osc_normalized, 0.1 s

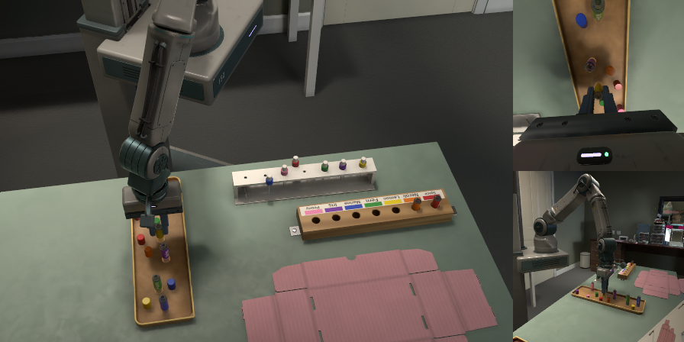R 203 -470 48, 0 0 -100, -86 -50 0, 15. Base. Camera 659 -1085 1091, -24 61 -76, 93 37 0

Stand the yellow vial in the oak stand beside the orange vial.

[0.007, 0.002, 0.012, 0.000, 0.000, 0.000, 0.83, 0.000, 0.000, 0.000]
